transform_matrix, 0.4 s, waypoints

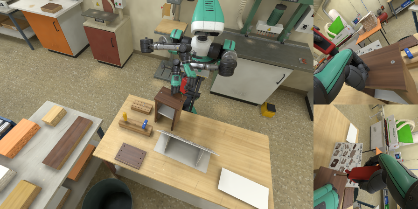R 485 -11 490, 36 -21 -91, 49 87 0, 38, tips 15 19 124, 21 72 126, 4 72 125, -12 68 121, -28 69 109. L 445 -91 334, 33 7 -94, -91 -24 -33, 0, tips 21 -44 80, 17 -51 125, 6 -44 75, -10 -40 66, -22 -39 60. Base. Camera 1208 29 1209, -58 -18 -80, -33 94 3
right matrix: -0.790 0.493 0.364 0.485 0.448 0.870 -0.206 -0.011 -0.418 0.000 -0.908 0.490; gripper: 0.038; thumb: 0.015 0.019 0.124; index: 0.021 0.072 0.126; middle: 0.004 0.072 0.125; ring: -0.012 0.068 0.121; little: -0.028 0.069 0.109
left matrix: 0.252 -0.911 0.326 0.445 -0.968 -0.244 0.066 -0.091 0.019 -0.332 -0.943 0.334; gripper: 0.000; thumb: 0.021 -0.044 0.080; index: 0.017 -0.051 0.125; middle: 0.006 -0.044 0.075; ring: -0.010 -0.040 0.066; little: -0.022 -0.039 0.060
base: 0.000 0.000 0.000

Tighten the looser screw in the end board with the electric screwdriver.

right matrix: -0.789 0.493 0.367 0.483 0.447 0.870 -0.207 -0.011 -0.421 0.001 -0.907 0.490; gripper: 0.023; thumb: 0.015 0.032 0.122; index: 0.021 0.064 0.124; middle: 0.004 0.069 0.124; ring: -0.012 0.067 0.121
left matrix: 0.253 -0.922 0.292 0.444 -0.967 -0.243 0.071 -0.091 0.005 -0.301 -0.954 0.314; thumb: 0.022 -0.045 0.080; index: 0.018 -0.048 0.124; ring: -0.010 -0.041 0.066
